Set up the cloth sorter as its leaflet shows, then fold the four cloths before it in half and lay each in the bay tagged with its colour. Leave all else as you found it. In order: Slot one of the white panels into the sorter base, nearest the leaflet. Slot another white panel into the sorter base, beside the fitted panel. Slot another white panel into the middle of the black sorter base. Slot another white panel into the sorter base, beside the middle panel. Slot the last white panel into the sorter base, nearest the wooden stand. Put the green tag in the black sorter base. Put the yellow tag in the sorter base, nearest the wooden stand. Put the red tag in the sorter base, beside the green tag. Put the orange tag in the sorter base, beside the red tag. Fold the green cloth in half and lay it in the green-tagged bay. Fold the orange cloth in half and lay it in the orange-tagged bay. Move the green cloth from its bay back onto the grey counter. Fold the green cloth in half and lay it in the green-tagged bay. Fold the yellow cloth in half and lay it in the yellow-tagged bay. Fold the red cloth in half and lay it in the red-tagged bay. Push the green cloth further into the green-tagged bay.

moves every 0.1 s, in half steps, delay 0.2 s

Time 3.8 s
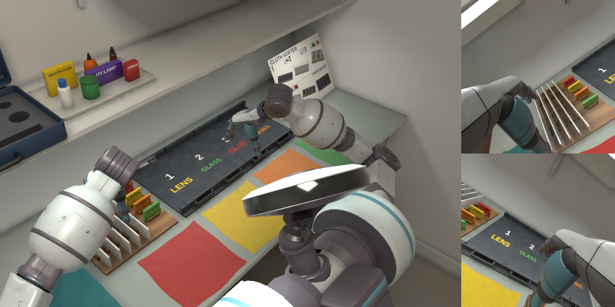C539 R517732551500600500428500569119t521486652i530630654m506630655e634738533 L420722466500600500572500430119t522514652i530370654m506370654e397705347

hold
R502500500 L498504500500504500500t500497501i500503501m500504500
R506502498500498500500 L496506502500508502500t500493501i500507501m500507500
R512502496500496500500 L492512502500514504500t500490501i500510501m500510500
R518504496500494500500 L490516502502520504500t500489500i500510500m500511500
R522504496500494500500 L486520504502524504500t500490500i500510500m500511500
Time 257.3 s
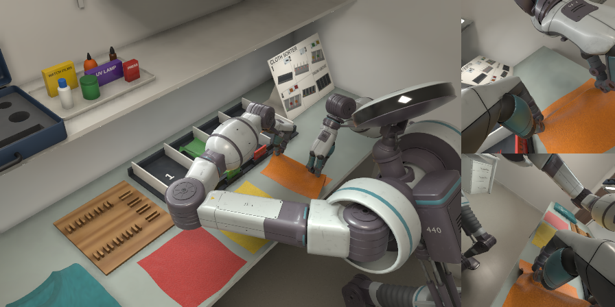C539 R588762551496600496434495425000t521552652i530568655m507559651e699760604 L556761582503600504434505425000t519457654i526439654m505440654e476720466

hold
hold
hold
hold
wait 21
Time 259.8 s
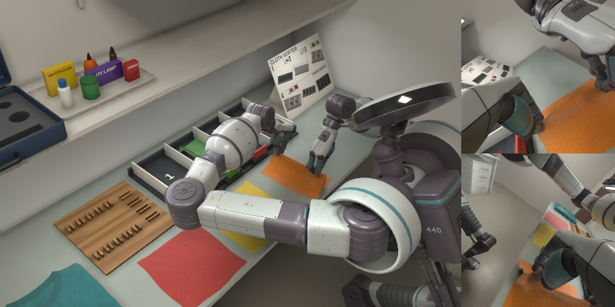C539 R588762551496600496434495425000t521552652i530568655m507559651e699760604 L556761582503600504434505425000t519457654i526439654m505440654e476720466

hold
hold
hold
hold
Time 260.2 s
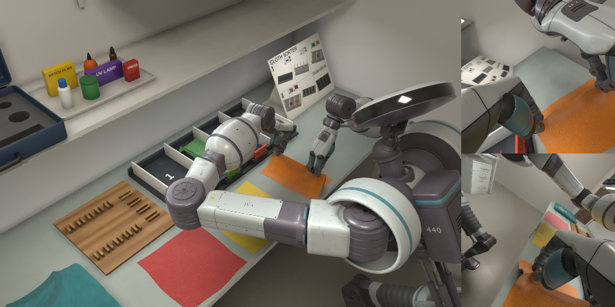C539 R588762551496600496434495425000t521552652i530568655m507559651e699760604 L556761582503600504434505425000t519457654i526439654m505440654e476720466

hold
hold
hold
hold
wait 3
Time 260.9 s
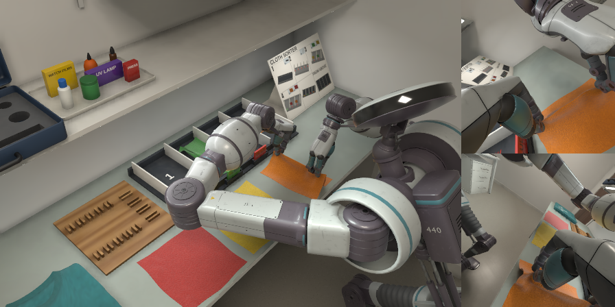C539 R588762551496600496434495425000t521552652i530568655m507559651e699760604 L556761582503600504434505425000t519457654i526439654m505440654e476720466

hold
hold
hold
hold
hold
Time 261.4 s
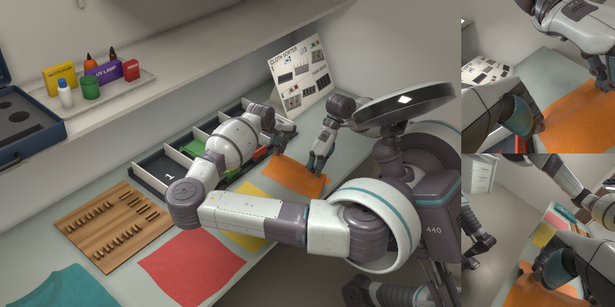C539 R588762551496600496434495425000t521552652i530568655m507559651e699760604 L556761582503600504434505425000t519457654i526439654m505440654e476720466

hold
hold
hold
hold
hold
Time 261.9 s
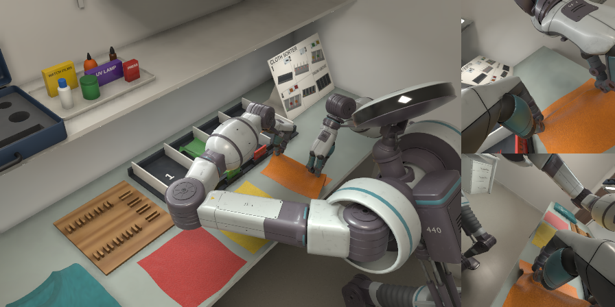C539 R588762551496600496434495425000t521552652i530568655m507559651e699760604 L556761582503600504434505425000t519457654i526439654m505440654e476720466

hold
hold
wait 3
R502490500498500500500 L502492502502500498500
R504480502496500502500 L502480502504500498500e498490498
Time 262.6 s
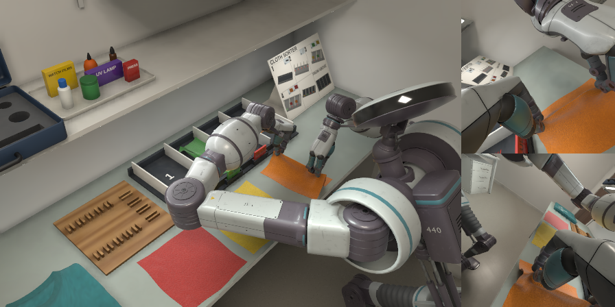C539 R588762551496600496434495425000t520552652i530568655m506559651e699760604 L556761582503600504434505425000t519457654i526439654m505440654e476720466

R504468506494500504500 L502468502506500496500e496486494
R506460508494500506500 L504458502508500496500
R508450508492500508500 L506450504510498494500
R508442510490500510500 L506442506512498492500
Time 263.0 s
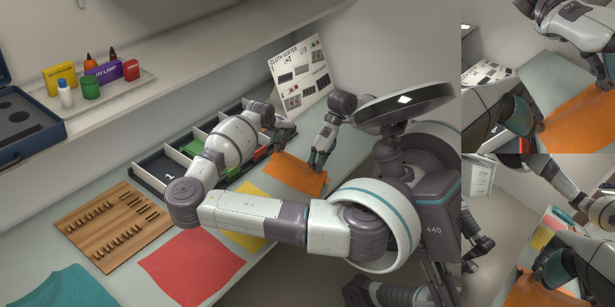C539 R589756552494600493434491425000t520552652i530568655m506559651e700759605 L556757582505600507434509426000t519457654i526439654m505440654e475719466

R504440514490500510500 L502440510512500492500
R500442518490500508500 L496442514512500494500e496486494
R488450528490500508500 L484448524512500494500
R476460536490500506500 L474458534512500496500
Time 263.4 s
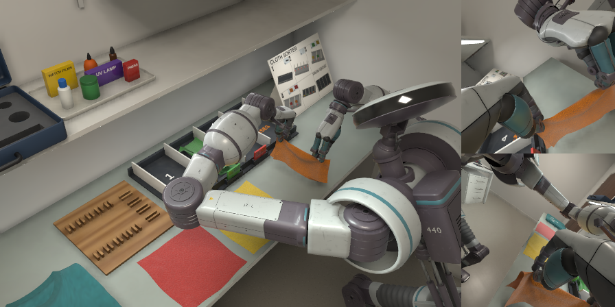C539 R590744554487598487435482426000t520552652i530568655m506559651e702756606 L557744584509598516435518426000t519457654i526439654m505441654e475717464

R466474542494500504500 L466476542508498498500
R460488546496500502500 L460488544506498500500
R456496548498500502500 L458496544e504502512
R454500546 L456500544504498500500e506500516
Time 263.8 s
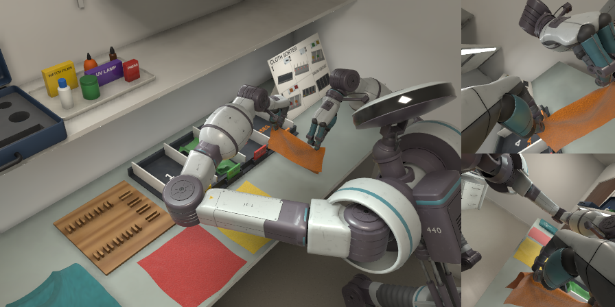C539 R584737562484597481436475427000t520552652i530568655m506559651e697756607 L551737592511597523436525427000t519457654i526439654m505441654e475716465

R456502544 L456500546504498502500e506502516
R456500544 L456502546504500502500e508504520
R456500546500502502500 L456500546504500502500
R456502546 L454502544504498502500
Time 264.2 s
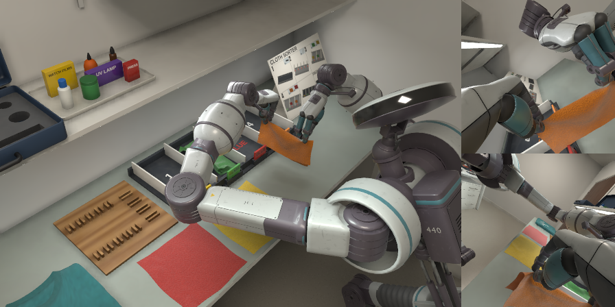C539 R574737571483597480436474427000t520552652i530568655m506559651e688757610 L542736601511596525436526428000t519457654i526439654m505441654e476717468

R456502546500500502500 L456502544504498502500
R456500544 L456502544504498502500
R454500546 L456500546504498502500e510498522
R456502546 L456500546504498502500
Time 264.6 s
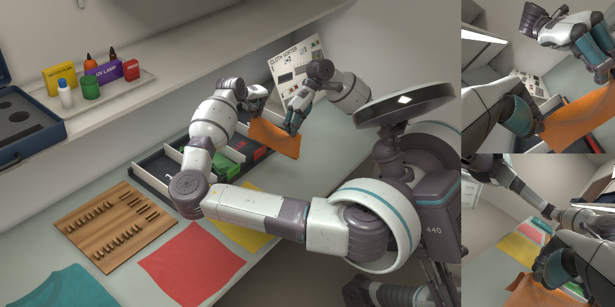C539 R565737581482596479436473428000t520552652i530568655m506559651e678758611 L532737610509596527436527428000t519457654i526439654m505441654e478718473

R456502544500502502500 L454500546504498504500
R456500544 L456502544504498504500
R456500546500500502500 L456502544504498502500
R456500546 L456502544504498502500e514496526
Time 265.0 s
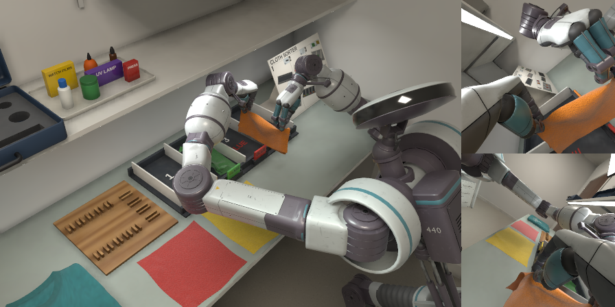C539 R555737590482596479436472428000t520552652i530568655m506559651e669758612 L522737620508595530436528428000t519457654i526439654m505441654e481718479

R454502544 L456502546504498502500
R456500544 L456500546504498504500
R456502544500500502500 L458500546504500502500
R456502546 L456500544504498502500
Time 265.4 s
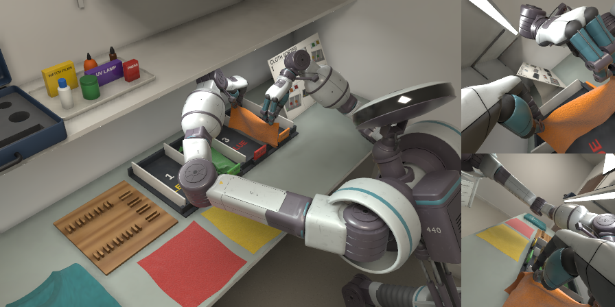C539 R545737599482596478437472428000t520552652i530568655m506559651e659756613 L512737629507595532437529428000t519457654i526439654m505441654e484718486

R460502540 L460502540504498502500
R468500534 L466500532504498504500e516488526
R476498524 L476500524e512488520
R484498516 L484498516e510494514
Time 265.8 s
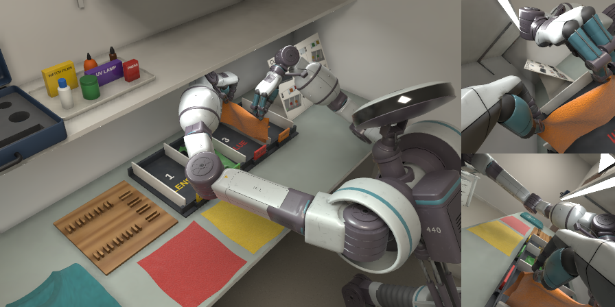C539 R536738608481596477437471428000t520552652i530568655m506559651e649754614 L503738638506594534437530429000t519457654i526439654m505441654e489718494

R492500508500502502500 L492500510e506498508
hold
hold
R500500500 L500500498
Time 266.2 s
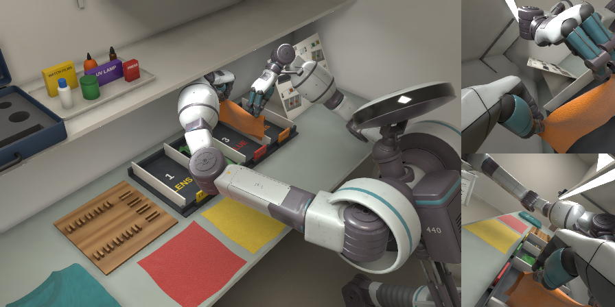C539 R533738611480595477437470428000t520552652i530568655m506559651e645752614 L500737641505594535437529428000t519457654i526439654m505441654e491716498

hold
hold
hold
hold
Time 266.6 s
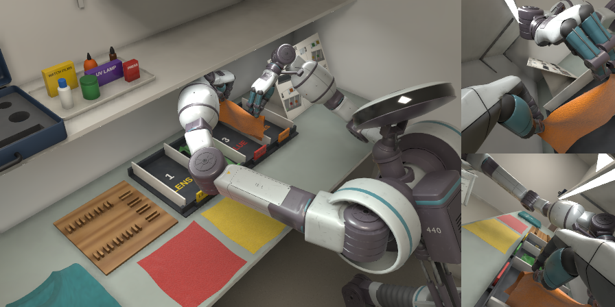C539 R533738611480595478437470429000t520552652i530568655m506559651e645753614 L500737641504594535437529428000t519457654i526439654m505441654e491716497

hold
hold
hold
hold
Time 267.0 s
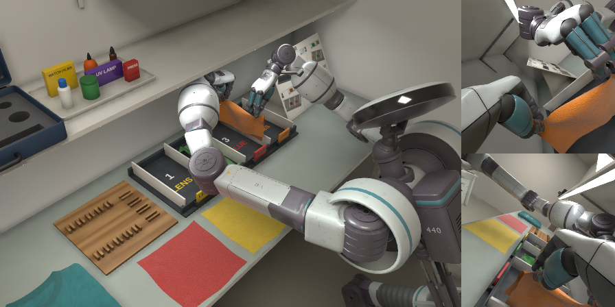C539 R533738611480595478437470429000t520552652i530568655m506559651e645753614 L500737641504594535437529428000t519457654i526439654m505441654e491716497

hold
hold
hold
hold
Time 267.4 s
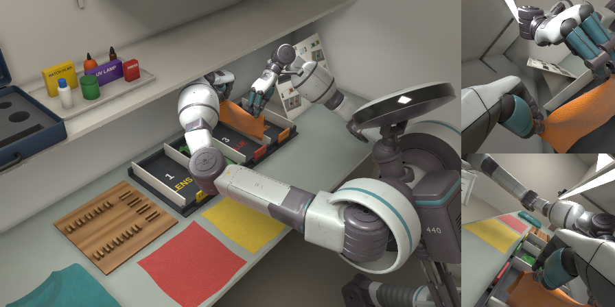C539 R533738611480595478437470429000t520552652i530568655m506559651e645753614 L500737641504594535437529428000t519457654i526439654m505441654e491716497

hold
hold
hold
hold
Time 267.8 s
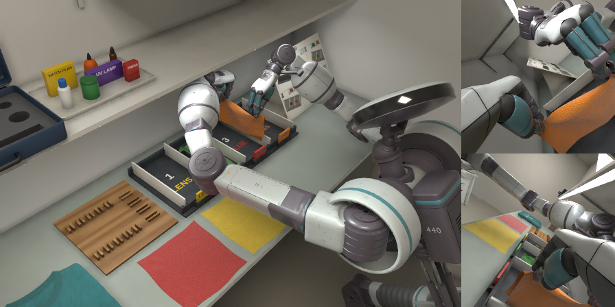C539 R533738611480595478437470429000t521552652i530568655m506559651e645753614 L500737641504594535437529428000t519457654i526439654m505441654e491716497

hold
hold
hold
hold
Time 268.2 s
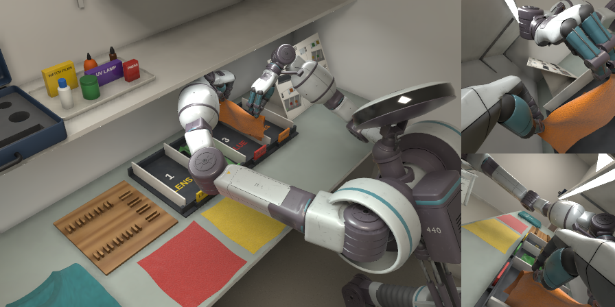C539 R533738611480595478437470429000t521552652i530568655m506559651e645753614 L500737641504594535437529428000t519457654i526439654m505441654e491716497

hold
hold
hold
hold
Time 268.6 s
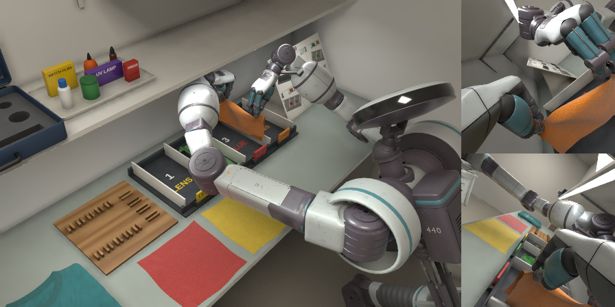C539 R533738611480595478437470429000t521552652i530569655m506559651e645753614 L500737641504594535437529428000t519457654i526439654m505441654e491716497

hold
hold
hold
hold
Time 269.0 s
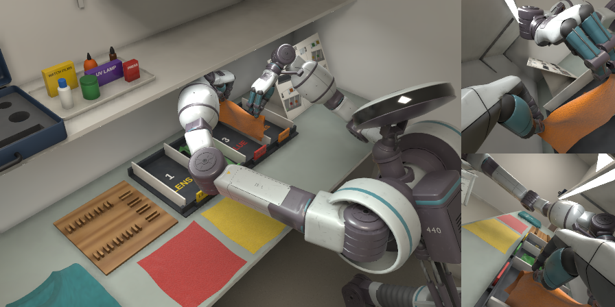C539 R533738611480595478437470429000t521552652i530569655m506559651e645753614 L500737641504594535437529428000t519457654i526439654m505441654e491716497

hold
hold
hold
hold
